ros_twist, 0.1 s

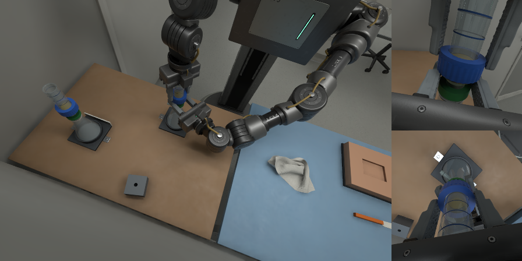R 509 -261 200, 0 0 -100, -80 60 0, 54. L 505 -269 160, -49 -87 0, -87 49 0, 42. Camera 873 -138 685, -46 -5 -89, -32 94 12

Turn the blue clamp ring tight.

right_twist: {linear: {x: -0.006, y: 0.004, z: -0.001}, angular: {x: -0.01, y: -0.01, z: -0.50}}
right_gripper: {position: 0.045}
left_twist: {linear: {x: 0.000, y: 0.000, z: 0.000}, angular: {x: 0.00, y: 0.00, z: 0.00}}
left_gripper: {position: 0.033}
